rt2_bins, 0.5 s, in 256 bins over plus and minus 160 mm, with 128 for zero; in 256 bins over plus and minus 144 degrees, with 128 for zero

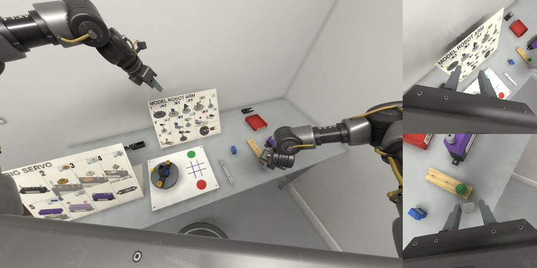R 501 -317 97, 42 -22 -88, -47 -88 0, 41. L 648 256 406, 43 -25 -87, -50 -87 0, 40. Base. Head 5 50. Camera 127 7 726, 64 6 -77, 9 -100 0

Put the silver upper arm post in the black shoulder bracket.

0 128 128 128 128 128 128 252 128 128 128 128 128 128 163 128 128 128 128 128
